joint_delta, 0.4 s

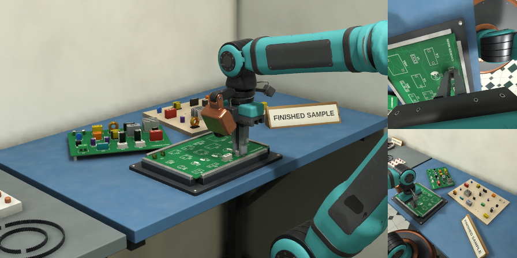R joints 8 -38 140 0 78 -92, 277 -28 44, 0 0 -100, -100 9 0, 9. Base. Camera -585 1161 601, 61 -72 -33, -77 -64 -1

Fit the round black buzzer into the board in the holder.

R499499494500507496515 B500500500
